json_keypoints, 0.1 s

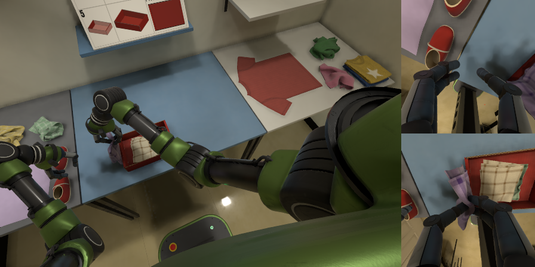R 576 152 153, 0 4 -100, -3 -100 -4, 0, tips 0 -7 142, 12 7 144, -12 8 144. L 547 343 116, -1 0 -100, 40 -92 0, 31, tips 0 25 146, 12 -23 146, -12 -23 146. Base. Camera 96 -26 842, 46 -21 -86, -41 -91 0
{"right": {"points": [575.1, 146.3, 272.7, 575.8, 161.6, 153.3, 575.3, 141.7, 152.4], "thumb": [0.0, -6.8, 142.0], "index": [11.5, 6.7, 143.7], "middle": [-11.5, 8.1, 144.5]}, "left": {"points": [547.5, 343.0, 236.2, 556.6, 319.8, 116.1, 536.6, 366.5, 116.3], "thumb": [0.0, 24.8, 145.6], "index": [11.5, -23.3, 146.4], "middle": [-11.5, -22.9, 146.1]}, "base": [0.0, 0.0, 0.000]}

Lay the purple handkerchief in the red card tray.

{"right": {"points": [574.9, 118.7, 262.4, 575.5, 137.4, 143.5, 575.0, 117.4, 142.0], "thumb": [0.0, 7.4, 134.8], "index": [11.5, -3.4, 138.9], "middle": [-11.5, -4.5, 139.1]}, "left": {"points": [547.6, 343.0, 236.2, 556.8, 319.7, 116.1, 536.6, 366.7, 116.3], "thumb": [0.0, 25.4, 145.6], "index": [11.5, -22.6, 145.6], "middle": [-11.5, -23.0, 146.1]}, "base": [0.0, -0.1, 0.000]}
